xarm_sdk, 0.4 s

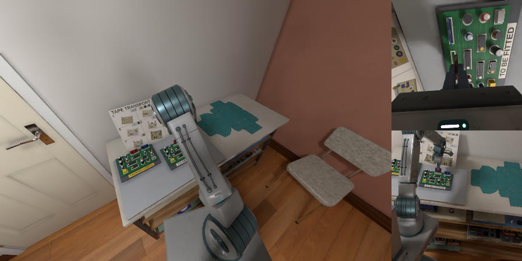R 597 91 92, 0 0 -100, -95 -30 0, 4. Base. Camera 3 128 727, 70 -20 -69, -27 -96 0
arm.set_servo_cartesian([597.1, 90.6, 91.7, -180.0, -0.1, -72.7])
arm.set_gripper_position(32)
base.move(0.0, 0.0, 0.0)

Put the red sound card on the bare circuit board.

arm.set_servo_cartesian([603.8, 95.0, 75.1, -180.0, 0.0, -72.2])
arm.set_gripper_position(1)
